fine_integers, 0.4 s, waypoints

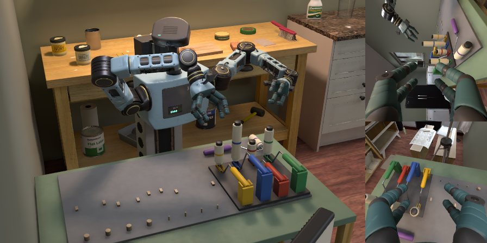R 515 -116 265, 71 2 -71, 3 -100 -1, 69, tips 19 -43 131, 19 42 131, -19 43 131, -19 -42 131. L 363 310 177, 49 -87 -1, -2 0 -100, 34, tips 18 26 131, 19 -25 130, -19 -25 131, -19 25 131. Base. Camera 1610 -910 950, -76 46 -46, 53 85 -1
51512,-11592,26534,-28867,-325,-11931,6895,1867,-4276,13117,1857,4239,13086,-1857,4278,13102,-1857,-4240,13126,36298,30985,17701,-5275,19415,-19328,3449,1837,2582,13060,1857,-2488,13042,-1857,-2526,13073,-1857,2535,13059,0,0,0

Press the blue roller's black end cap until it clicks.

51895,-21297,25499,-29527,1038,-11382,6907,1867,-4299,13116,1857,4281,13084,-1857,4271,13141,-1857,-4283,13124,36324,30954,17704,-5280,19420,-19321,3519,1836,2587,13056,1857,-2497,13036,-1857,-2535,13067,-1857,2545,13053,-1,5,1
